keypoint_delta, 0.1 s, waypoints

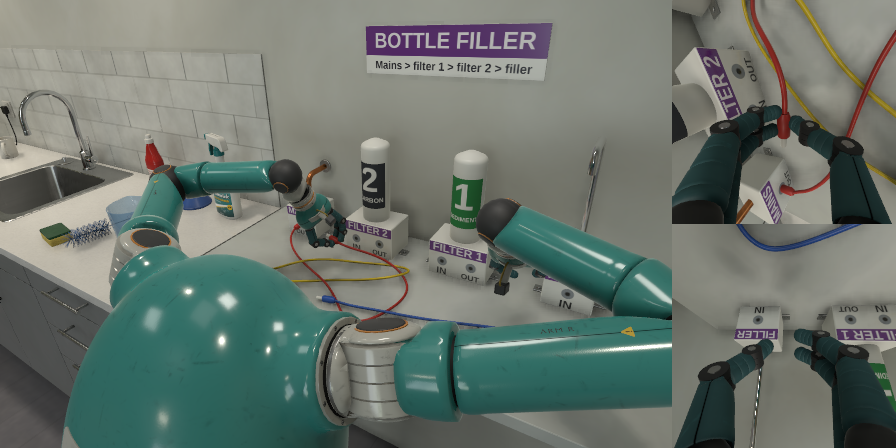R 331 490 727, 44 73 53, -81 7 58, 22, tips 0 -20 145, 12 19 146, -12 19 146. L -37 547 989, 39 86 33, -71 51 -49, 7, tips 0 13 144, 12 -10 146, -12 -12 146. Base. Camera 628, -3 46 89, 100 6 0

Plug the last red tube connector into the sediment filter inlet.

R500500500504500497497500502t500500499i500500500m500500500 L532511404561457526551459498t500467479i500526485m500528485 B500500500
